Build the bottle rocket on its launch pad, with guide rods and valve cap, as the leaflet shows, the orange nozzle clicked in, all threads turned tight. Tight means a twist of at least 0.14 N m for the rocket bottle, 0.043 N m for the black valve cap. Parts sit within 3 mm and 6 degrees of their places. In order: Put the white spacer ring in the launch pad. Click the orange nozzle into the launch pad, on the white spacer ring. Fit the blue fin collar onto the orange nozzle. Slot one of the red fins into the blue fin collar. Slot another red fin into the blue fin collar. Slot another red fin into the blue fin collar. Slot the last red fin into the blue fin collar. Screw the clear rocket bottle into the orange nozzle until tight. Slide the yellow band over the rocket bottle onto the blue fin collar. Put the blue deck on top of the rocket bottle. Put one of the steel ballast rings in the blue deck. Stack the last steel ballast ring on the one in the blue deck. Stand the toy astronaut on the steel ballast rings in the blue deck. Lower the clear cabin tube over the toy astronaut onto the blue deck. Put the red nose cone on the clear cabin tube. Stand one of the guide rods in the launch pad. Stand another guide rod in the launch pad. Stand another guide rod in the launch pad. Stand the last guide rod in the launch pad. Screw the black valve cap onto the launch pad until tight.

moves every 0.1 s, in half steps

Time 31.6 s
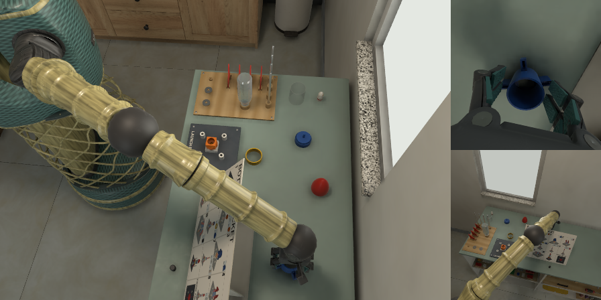C562 R534797310501600499401501511082e437686365

hold
hold
hold
hold
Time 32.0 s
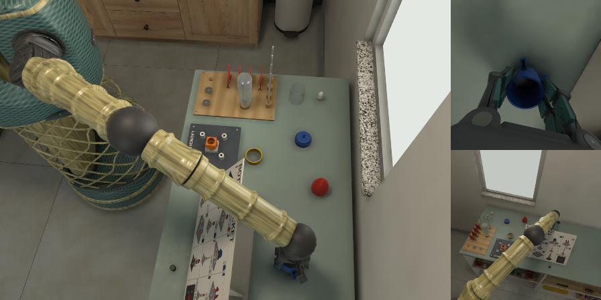C562 R534796311501600499401501511057e437685365

hold
R498502501500500500490
R498502501
hold
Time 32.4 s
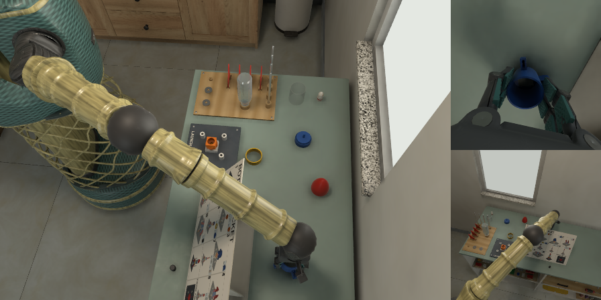C562 R534796311501600499401501511057e437686365

hold
hold
hold
hold
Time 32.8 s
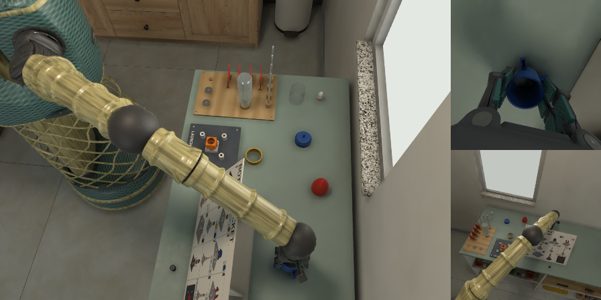C562 R533796311500600499401501511057e437687364

R499500496
hold
R500498500
hold
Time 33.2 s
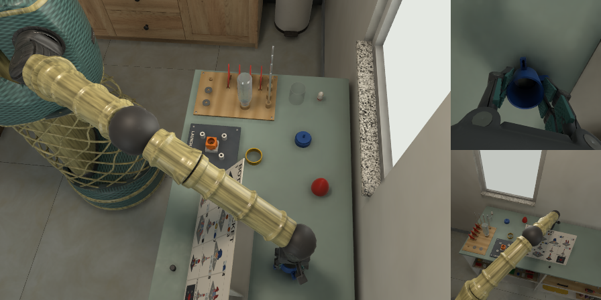C562 R534797310500600499401501511057e437688364

hold
R499480504
R498464513
R493456538498504501500
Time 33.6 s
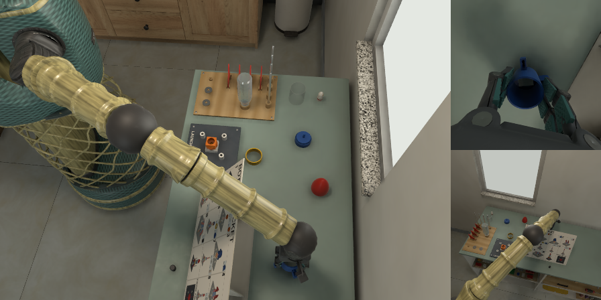C562 R533793311501600499401501512057e436685365

R490458566498506501500e488444514
R489464596500506500500
R487470614501508502500
R487474620499510503500
